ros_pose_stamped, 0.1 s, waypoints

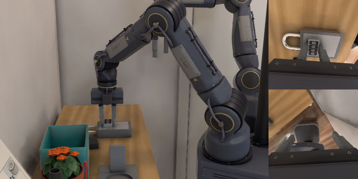R 420 -148 248, 0 0 -100, 0 -100 0, 110. L 474 207 46, 0 0 -100, -86 -50 0, 29. Base. Camera -126 1185 476, 43 -86 -26, -89 -45 0
right_pose: {position: {x: 0.4198, y: -0.1484, z: 0.2484}, orientation: {x: -1.000, y: 0.000, z: 0.001, w: 0.000}}
right_gripper: {position: 0.1100}
left_pose: {position: {x: 0.4740, y: 0.2068, z: 0.0458}, orientation: {x: -0.867, y: 0.499, z: 0.001, w: 0.002}}
left_gripper: {position: 0.0293}
base: {forward: 0.0000, left: 0.0000, turn_left: 0.000}

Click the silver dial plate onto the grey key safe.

right_pose: {position: {x: 0.4198, y: -0.1485, z: 0.2482}, orientation: {x: -1.000, y: 0.000, z: 0.001, w: 0.000}}
left_pose: {position: {x: 0.4740, y: 0.2070, z: 0.0458}, orientation: {x: -0.869, y: 0.495, z: 0.000, w: 0.000}}
left_gripper: {position: 0.0423}
base: {forward: 0.0005, left: -0.0004, turn_left: 0.000}
